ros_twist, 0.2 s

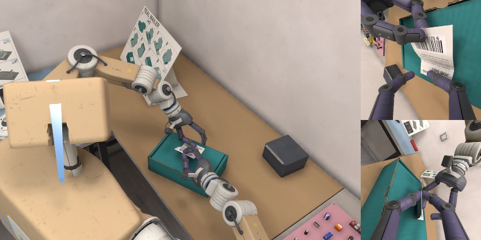R 428 1 120, 35 91 -21, 50 0 86, 0, tips 0 -5 145, 0 6 146. L 511 10 104, 18 -62 -77, -22 73 -64, 25, tips 0 21 146, 0 -21 146. Base. Camera -194 -481 1019, 56 46 -68, 65 -76 3

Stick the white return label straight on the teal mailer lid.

right_twist: {linear: {x: 0.006, y: 0.004, z: 0.000}, angular: {x: 0.00, y: 0.00, z: 0.00}}
right_gripper: {position: 0.000}
right_thumb: {thumb_x: 0.000, thumb_y: -0.005, thumb_z: 0.005}
right_index: {index_x: 0.000, index_y: 0.014, index_z: 0.009}
left_twist: {linear: {x: 0.000, y: 0.006, z: -0.024}, angular: {x: 0.00, y: 0.00, z: 0.00}}
left_gripper: {position: 0.026}
left_thumb: {thumb_x: 0.000, thumb_y: 0.000, thumb_z: 0.000}
left_index: {index_x: 0.000, index_y: 0.000, index_z: 0.000}
cmd_vel: {linear: {x: 0.000, y: 0.000}, angular: {z: 0.00}}
